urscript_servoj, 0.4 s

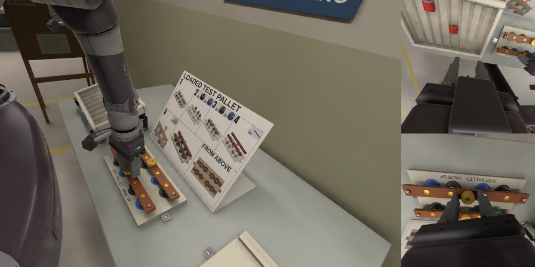R joints -53 43 36 79 0 22 37, 307 136 67, 0 0 -100, -27 96 0, 43. L joints 44 6 37 94 0 42 -44, 321 442 265, 1 0 -100, 0 -100 0, 40. Torso joints 853. Base. Camera 183 -302 514, 54 62 -57, 80 -59 11
servoj([-0.9186, 0.7560, 0.6230, 1.3757, 0.0063, 0.3866, 0.6433]) # right
rq_move(138) # right
servoj([0.7692, 0.1098, 0.6499, 1.6404, 0.0051, 0.7360, -0.7700]) # left
rq_move(146) # left
set_torso([0.853])
set_base([0.000, 0.000, 0.0000])

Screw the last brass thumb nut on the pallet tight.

servoj([-0.9222, 0.7573, 0.6206, 1.3754, -0.0045, 0.3903, -0.3022]) # right
set_base([0.000, 0.000, 0.0001])
